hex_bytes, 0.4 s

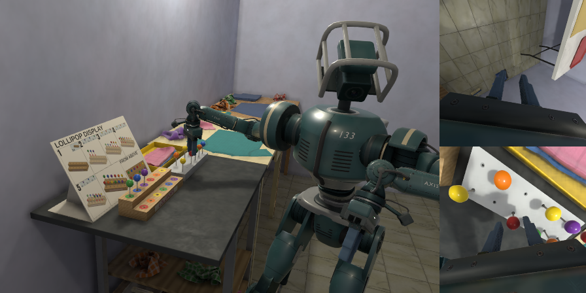R -95 561 1531, 1 100 0, -46 0 89, 40. L 322 478 668, -38 82 -42, -54 -57 -61, 28. Base. Camera 659, 2 33 94, 100 -7 0

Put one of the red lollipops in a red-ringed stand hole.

7FC8038D17FF80E80EA28800800800800800800BE7800800800
